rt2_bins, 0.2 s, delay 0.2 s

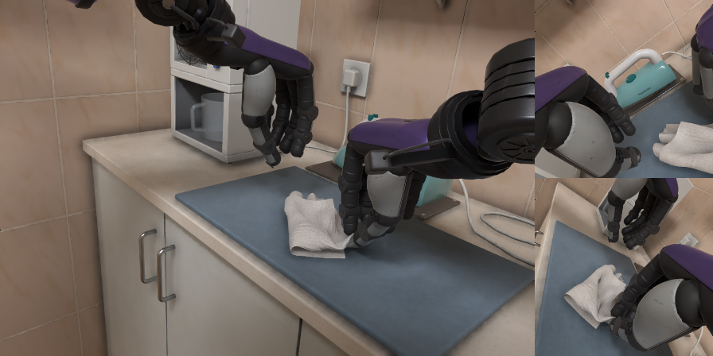R 778 -371 895, 28 6 -96, 91 30 28, 0, tips 27 71 216, 36 95 218, 7 89 219, -22 89 213, -48 92 191. L 925 -239 965, 17 -16 -97, -71 66 -24, 23, tips 26 -57 217, 37 -106 220, 7 -107 219, -22 -107 213, -48 -111 191. Camera 169 -256 1204, 93 5 -37, 8 -99 7

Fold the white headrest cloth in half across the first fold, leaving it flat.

0 127 128 128 129 127 125 255 128 128 128 128 128 128 128 128 128 128 128 128 128 128 128 128 128 128 128 128 128 220 128 128 128 128 128 128 128 128 128 128 128 128 128 128 128
